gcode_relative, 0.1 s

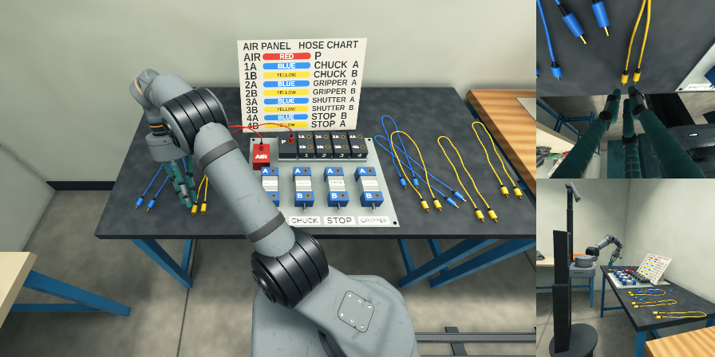R 379 391 62, -45 -13 -88, 67 -71 -24, 18. Base. Head 0 55. Camera 11 169 690, 57 0 -82, 0 -100 0

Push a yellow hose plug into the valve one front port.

G91 G1 X5.6 Y-0.6 Z-5.9 A-0.7 B3.0 C-3.4 S12.7
